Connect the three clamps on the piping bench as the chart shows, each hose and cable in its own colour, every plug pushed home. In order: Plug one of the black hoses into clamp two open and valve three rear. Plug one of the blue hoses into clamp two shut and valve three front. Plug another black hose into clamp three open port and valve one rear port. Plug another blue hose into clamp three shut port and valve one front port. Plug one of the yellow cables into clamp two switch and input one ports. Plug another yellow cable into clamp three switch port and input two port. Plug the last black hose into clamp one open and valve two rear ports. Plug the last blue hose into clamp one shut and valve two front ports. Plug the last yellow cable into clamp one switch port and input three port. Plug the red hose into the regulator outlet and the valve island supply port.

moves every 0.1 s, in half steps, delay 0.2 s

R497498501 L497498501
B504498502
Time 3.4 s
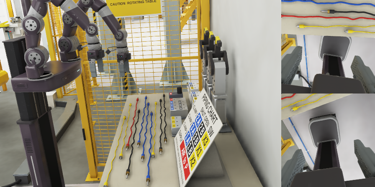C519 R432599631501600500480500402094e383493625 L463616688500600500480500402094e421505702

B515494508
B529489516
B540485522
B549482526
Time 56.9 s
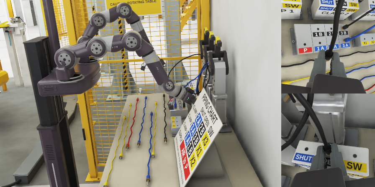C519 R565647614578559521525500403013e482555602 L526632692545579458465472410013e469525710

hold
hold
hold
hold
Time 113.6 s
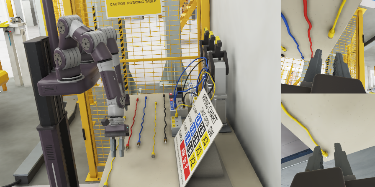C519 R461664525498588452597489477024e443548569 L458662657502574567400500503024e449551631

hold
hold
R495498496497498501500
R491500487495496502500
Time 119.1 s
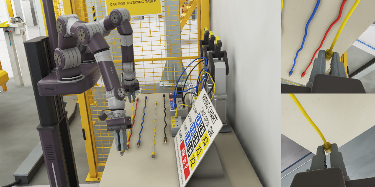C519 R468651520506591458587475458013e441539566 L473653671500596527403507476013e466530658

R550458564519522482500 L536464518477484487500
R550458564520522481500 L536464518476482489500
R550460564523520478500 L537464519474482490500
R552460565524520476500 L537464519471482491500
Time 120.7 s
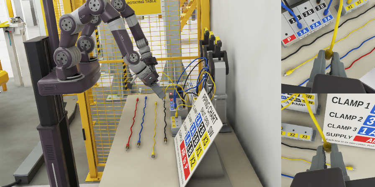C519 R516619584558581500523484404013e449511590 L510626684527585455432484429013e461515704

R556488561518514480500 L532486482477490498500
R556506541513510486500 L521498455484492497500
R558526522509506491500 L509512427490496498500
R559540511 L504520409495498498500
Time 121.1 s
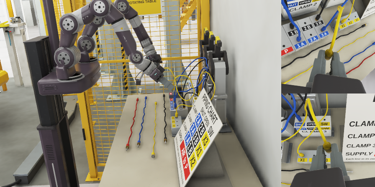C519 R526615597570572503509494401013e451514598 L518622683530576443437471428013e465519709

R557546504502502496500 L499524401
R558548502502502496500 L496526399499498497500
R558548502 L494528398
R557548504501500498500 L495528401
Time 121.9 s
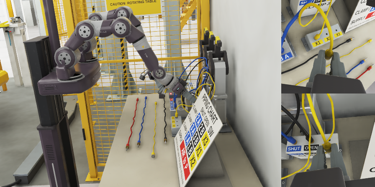C519 R555636601573568503505499400013e471538601 L519634639534572439439467428013e470529684

R523520502 L495510458
R510508502 L494504480
L494500493
hold
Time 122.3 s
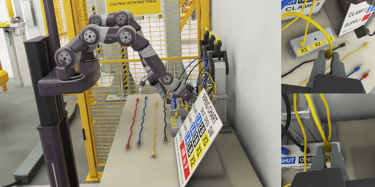C519 R563642601574567503505500400013e476549601 L519637626534572439439467428013e470534674

R499498502
hold
R499500502501500498500
R504500502502500495500
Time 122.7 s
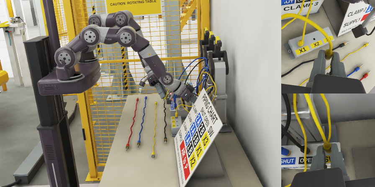C519 R563642601574567503505499400013e476549601 L519637626534572439439467428013e470534674

R504502502501500494500 L497498501498500499500
R502504501
R499508502
R497510501
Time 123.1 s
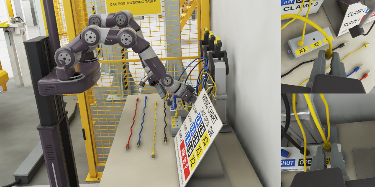C519 R564643601576565504505500400013e476551601 L519637626534571438439467428013e470535674

R496510500
R496510500
R495514502
R495516502
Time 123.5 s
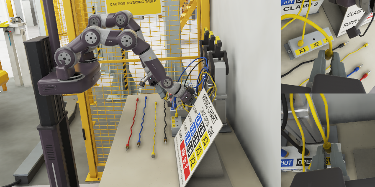C519 R564645601577564504505500400013e477553601 L519637626534571438439467428013e470535674

R496520500 L500500500
R496524500
R495524502
hold
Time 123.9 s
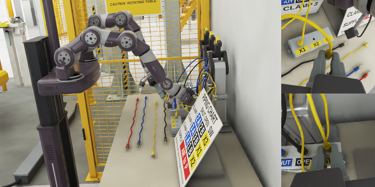C519 R564646601578563504505500400013e477555601 L519637626534571438439467428013e470535674

R495514502
R496506500
R496504500
R497502501
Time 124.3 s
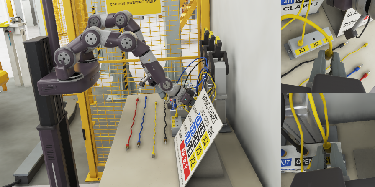C519 R564646601578563504505500400013e477556601 L519637626534571438439467428013e470535674

hold
hold
hold
R497502501502502501515
R497502501502502501512
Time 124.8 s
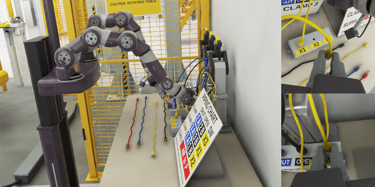C519 R564646601577564504505500400013e477555601 L519637626534571438439467428013e470535674

hold
hold
R495494502
R493494501
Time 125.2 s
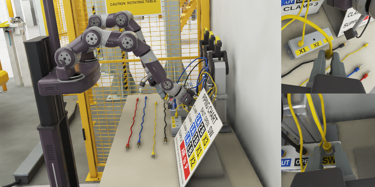C519 R564647601577564504504501400025e477555601 L519637626534571438439466428013e470535674

R488492501 L497500501503500499500
R480490500499500502500 L497506501507500499500
R465482499498498508500 L498516499512500499500
R448470498498500514500 L499526497517500497500
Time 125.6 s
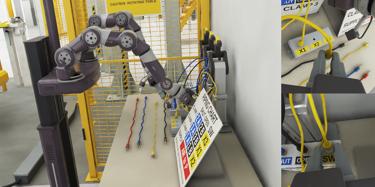C519 R563646601576564504504501400025e477554601 L519637626534571439439467428013e470535673

R431458497500500520500 L503534493519498493500
R419450498499500526500 L513544486519498487500
R413446498497500530500 L523548478515498481500
R413444498499500530500 L530550472508498473500
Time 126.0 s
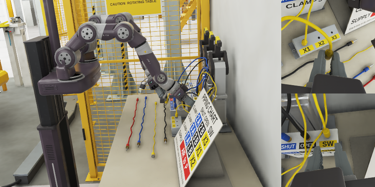C519 R552640601570571503505500400025e472541600 L520643625536577447439477424013e469538669

R422450497499500526500 L530542474502500472500
R438462500499500522500 L521528483500500480500
R451472502499500517500 L516518490500498487500
R453476503500500515500 L513518491500498487500
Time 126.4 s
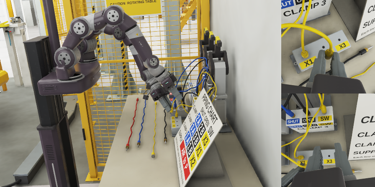C519 R536630600556583503505500400025e464522600 L525653619547575453437491423013e467552664

R444474503500500513500 L511514490499500488500
R424472503499500513500 L508512493498500490500
R426474504499500511500 L504506495499500493500
R445484506 L500500500500500496500
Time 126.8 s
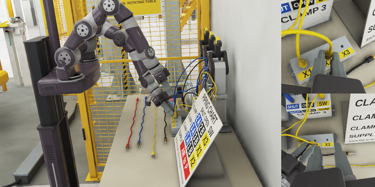C519 R523622600545589502504500400025e460512600 L529659616555569453436498423013e466559662

R467496505
hold
R495502502
hold
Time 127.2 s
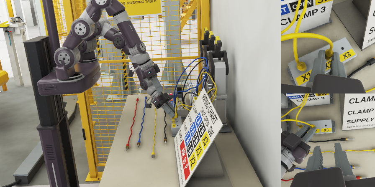C519 R512618600541591502504500400025e454505601 L530660615557567453436500423013e466562662

hold
hold
hold
L498498499
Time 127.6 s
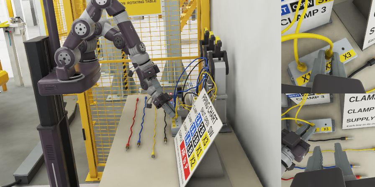C519 R512618600541591502504500400025e453505601 L530660615557567453436500423013e466562662

hold
hold
R497500503
hold
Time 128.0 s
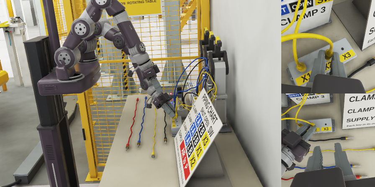C519 R511618600541591502504500400025e454505601 L530660615557567453436500423013e466562662

hold
L502498505497500497500
L503500508
L502504505497500497500
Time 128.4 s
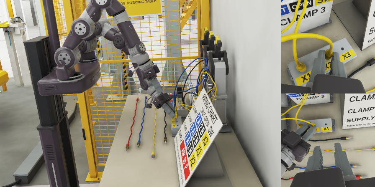C519 R511618600541591502504500400025e454505601 L530660615557567453436500423013e466562662

L501506503
L499508502
L497510501
L497510501
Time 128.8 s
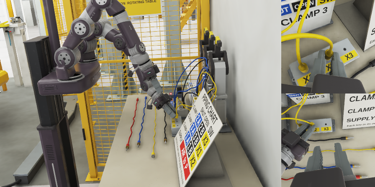C519 R511618600541591502504500400025e454505601 L531661616559565452436500423013e467564662

L497510503
L497514503
L497516503
L497518503
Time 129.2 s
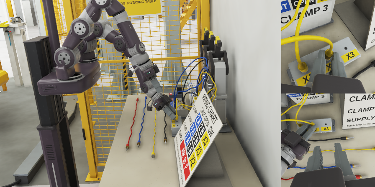C519 R511618600541591502504500400025e454505601 L531663616559564451437500423013e467566662

L497522503
hold
hold
L497506503
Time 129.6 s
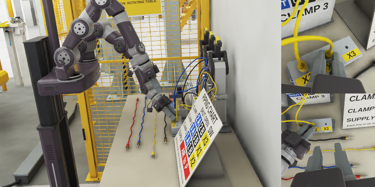C519 R511619600541591502504500400025e454506601 L531665616560563451436500423013e467568662

L497500503
hold
hold
hold
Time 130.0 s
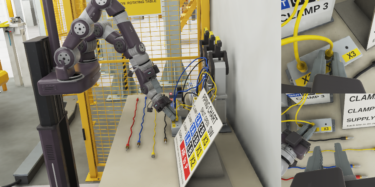C519 R511619600541591502504500400025e454506601 L531665616559564451436500423013e467567662

hold
R497502501497498501500 L497500503502500501514
R497506501495494502500 L497500503502500501511
R495514502491486505500 L494498504
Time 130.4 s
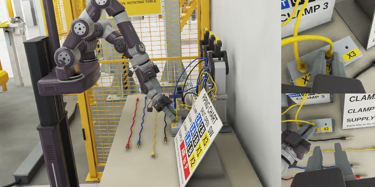C519 R511618600541591502504500400025e454505601 L531665616559564451436500423013e467567662

R493518501491482505500 L493498506
R497518503493480501500 L490496508501500503500
R497518503493478497500 L483492512503500503500
R495518502493476490500 L483486514503500503500
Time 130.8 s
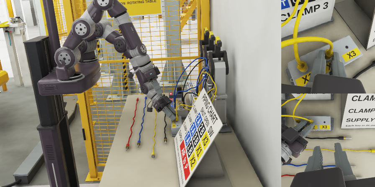C519 R511621600538592501512496401025e456507601 L531665616559565452437500423013e467567662

R494522504496472485500e486532492 L473478521507500510500
R494528504497468483500 L464468532513502515500
R495530502497468492500 L459462543518504519500
R492530503496468505500 L461464552520506523500
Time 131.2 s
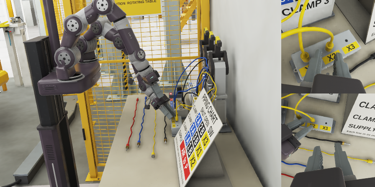C519 R511626600543590505532490406025e454513600 L526662619556569454437500423024e466561663

R490532502492468512500 L467476566521510521500
R492530503490470513500 L475488579520516518500
R491530500485472513500 L482498588522520514500
R492530498479472512500 L485506594523522513500
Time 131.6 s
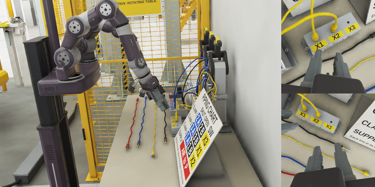C519 R510632600542590511552487415025e460517597 L519655628545580461434501425024e465546668

R494528495472474509500 L485510594520522514500
R494528493466476507500 L487508595521522512500
R496528494466476507500 L489508596524520509500
R499526493465474508500 L489508601529518504500
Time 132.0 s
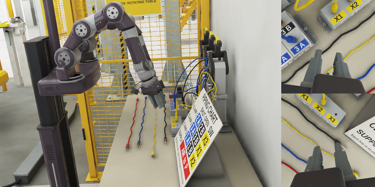C519 R509641599530595504572481433025e465522599 L515656651529591471421505438024e473539677

R502526492466474511500 L492508600533516500500
R503528493468474512500 L495510599538516500500
R503528493467474514500 L498510600539518500500
R503526493467476514500 L503508598539520500500
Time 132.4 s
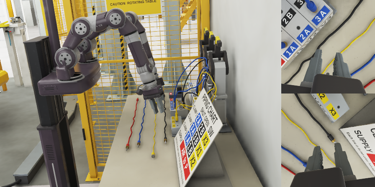C519 R509646598525596487583472453025e466529605 L514657670523596484414512451024e477537685

R503526493468476516500 L507510600539520502500
R502526492468476518500 L512510600540518505500
R502526492464478521500 L514510599538518509500
R504524491461478522500 L516510600536518512500
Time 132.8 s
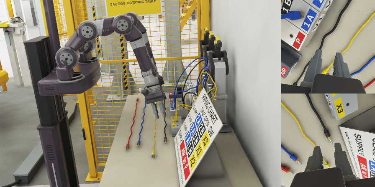C519 R511653596519593469594473477025e472537612 L515660691521597508408523469024e479538690

R504524491464478521500 L516510600536518517500
R503524493469478519500 L514508599535516520500
R502522495475480515500 L513508596534514522500
R502518495482482510500 L512508594535514520500
